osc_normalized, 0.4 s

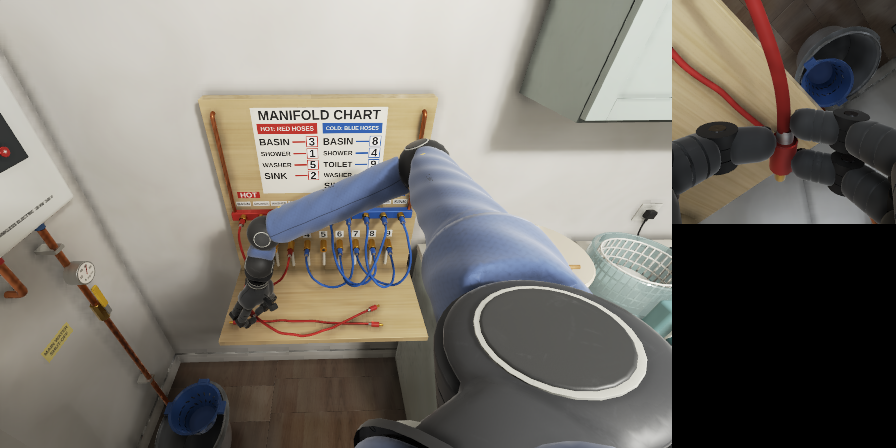R 729 -358 135, 23 9 -97, 2 99 10, 9, tips 0 -17 159, 15 13 160, -15 16 161. Base. Head -48 37. Camera 115 -74 977, 53 -59 -60, -74 -67 0

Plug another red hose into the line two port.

[-0.098, -0.176, 0.162, 0.045, -0.010, -0.446, 1.00, 0.000, 0.000, 0.000, 0.000, 0.000, 0.000, 0.000, 0.000, 0.000, 0.000, 0.000, 0.000, 0.000, 0.000]
